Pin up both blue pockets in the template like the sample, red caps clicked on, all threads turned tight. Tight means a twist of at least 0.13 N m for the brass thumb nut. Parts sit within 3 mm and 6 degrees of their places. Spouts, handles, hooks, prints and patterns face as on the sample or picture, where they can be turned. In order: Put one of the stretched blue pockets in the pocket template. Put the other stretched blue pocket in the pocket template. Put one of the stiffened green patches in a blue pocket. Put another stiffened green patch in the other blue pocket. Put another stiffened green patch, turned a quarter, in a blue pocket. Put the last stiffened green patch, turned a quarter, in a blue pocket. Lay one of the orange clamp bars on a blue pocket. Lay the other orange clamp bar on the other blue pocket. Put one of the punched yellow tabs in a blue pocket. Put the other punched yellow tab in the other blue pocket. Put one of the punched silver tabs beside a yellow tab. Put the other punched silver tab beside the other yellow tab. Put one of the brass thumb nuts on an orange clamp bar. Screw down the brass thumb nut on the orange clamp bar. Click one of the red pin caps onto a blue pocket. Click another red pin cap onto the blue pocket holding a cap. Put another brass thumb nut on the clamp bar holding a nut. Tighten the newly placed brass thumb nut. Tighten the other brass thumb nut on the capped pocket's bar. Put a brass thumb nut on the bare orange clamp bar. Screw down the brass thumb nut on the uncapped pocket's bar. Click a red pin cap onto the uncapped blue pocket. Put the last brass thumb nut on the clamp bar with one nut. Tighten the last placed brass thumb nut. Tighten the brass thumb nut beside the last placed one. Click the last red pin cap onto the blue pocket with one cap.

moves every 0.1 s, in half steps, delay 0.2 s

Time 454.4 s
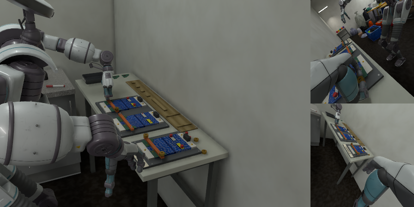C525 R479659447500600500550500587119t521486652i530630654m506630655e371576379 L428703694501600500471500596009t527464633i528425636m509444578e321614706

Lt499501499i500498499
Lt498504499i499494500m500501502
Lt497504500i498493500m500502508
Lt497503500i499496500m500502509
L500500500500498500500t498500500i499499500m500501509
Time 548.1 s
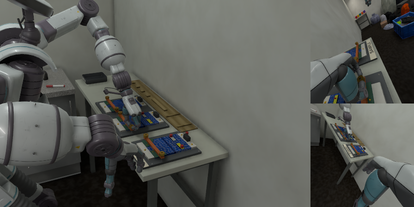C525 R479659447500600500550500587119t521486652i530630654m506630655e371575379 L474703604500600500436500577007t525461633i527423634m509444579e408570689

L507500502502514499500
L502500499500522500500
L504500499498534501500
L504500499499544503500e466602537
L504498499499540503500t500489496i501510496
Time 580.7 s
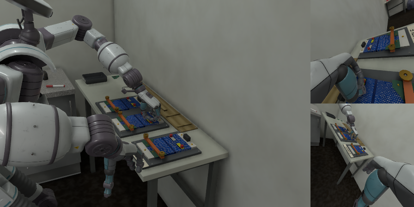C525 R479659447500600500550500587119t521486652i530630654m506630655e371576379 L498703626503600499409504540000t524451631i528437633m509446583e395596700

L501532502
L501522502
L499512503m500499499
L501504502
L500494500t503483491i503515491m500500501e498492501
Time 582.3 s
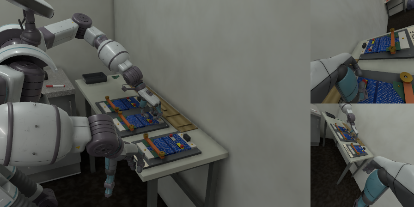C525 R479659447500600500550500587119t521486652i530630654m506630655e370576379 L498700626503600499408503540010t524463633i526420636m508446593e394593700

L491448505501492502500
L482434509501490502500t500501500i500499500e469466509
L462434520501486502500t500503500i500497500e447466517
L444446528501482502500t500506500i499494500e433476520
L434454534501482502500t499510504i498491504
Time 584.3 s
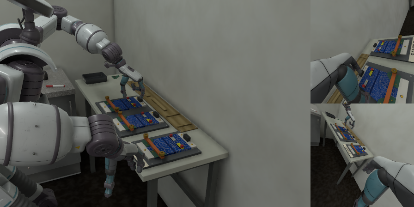C525 R479659447500600500550500587119t521486652i530630654m506630655e371576379 L473672638500600500401500515046t522488652i521397653m508446593e359584708

hold
hold
hold
hold
hold
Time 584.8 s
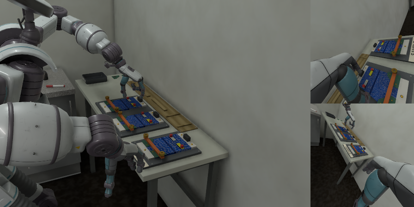C525 R479659447500600500550500587119t521486652i530630654m506630655e371576379 L473672638500600500401500515046t522488652i521397653m508446593e359584708

hold
hold
hold
hold
hold
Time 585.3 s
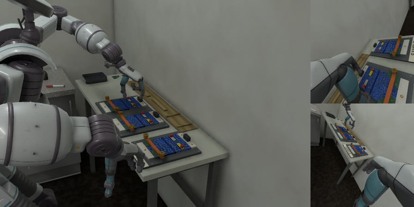C525 R479659447500600500550500587119t521486652i530630654m506630655e371576379 L473672638500600500401500515046t522488652i521397653m508446593e359584708

done
